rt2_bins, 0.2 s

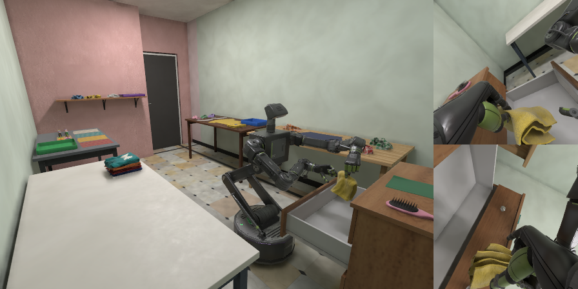R 470 107 777, 90 -37 -23, 40 91 13, 62, tips 15 -6 125, 15 99 126, 6 43 74, -10 41 66, -21 39 59. L 559 55 846, 6 -17 -98, -25 95 -17, 0, tips 9 -37 123, 17 -50 125, 7 -45 62, -10 -43 56, -22 -42 51. Base. Camera 1049 -1215 1370, -79 55 -27, 58 81 -2

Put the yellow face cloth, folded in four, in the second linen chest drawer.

0 139 130 125 130 121 115 91 128 128 128 128 128 128 128 128 128 128 128 128 128 128 128 128 128 128 128 128 128 254 128 128 128 128 128 128 128 128 128 128 128 128 128 128 128 128 128 128
